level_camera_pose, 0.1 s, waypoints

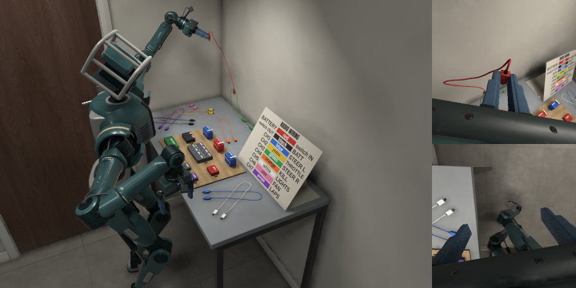R -145 903 935, -1 100 1, -76 0 -65, 110. L -51 607 1877, 89 40 -21, -23 1 -97, 13. Base. Camera 1109, 0 57 82, 100 1 0
R464726484499600501424500435110 L487652719589540479477501403013 B500500500

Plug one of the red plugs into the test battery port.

R464726484499600501425500434110 L484654718590540484482501402000 B499500500
